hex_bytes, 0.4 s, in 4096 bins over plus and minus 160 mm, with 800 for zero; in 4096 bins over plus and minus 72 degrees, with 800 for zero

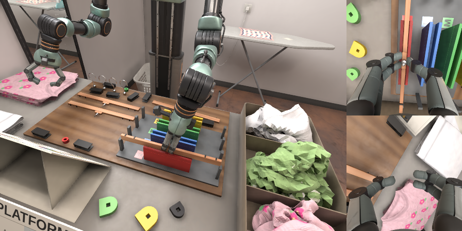R -510 423 661, -31 90 -30, -87 -40 -30, 34, tips 0 -26 130, 12 25 130, -12 25 131. L 17 455 391, -22 97 2, 28 4 96, 4, tips 0 10 144, 12 -11 146, -12 -11 146. Base. Camera 1397, 4 64 76, 100 -6 0

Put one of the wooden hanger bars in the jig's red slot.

800800800800800800BA380080080080080080080080080081B803855800800800FFF800800800800800800800800800800800800
